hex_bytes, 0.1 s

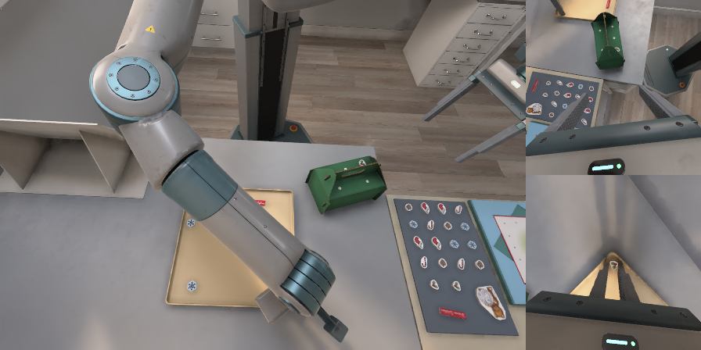R 71 627 40, 0 100 0, -82 0 -57, 22. L 461 453 375, -41 91 -11, -28 0 96, 120. Base. Camera 644, 3 87 49, 100 -4 0

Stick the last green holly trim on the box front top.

800800800800800800E3380080080080080080010C800800800
